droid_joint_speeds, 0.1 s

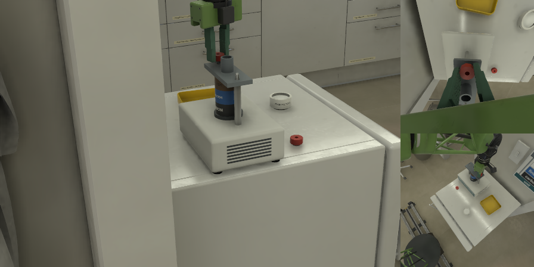R joints 9 45 79 0 57 -103, 976 -152 194, 0 0 -100, -100 -7 0, 27. Torso joints 664. Base. Camera 1713 962 627, -47 -78 -42, -84 54 -4

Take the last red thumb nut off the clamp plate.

[0.00, 0.02, -0.02, 0.00, 0.02, -1.38, 0.84, 0.000, 0.000, 0.000, 0.00]
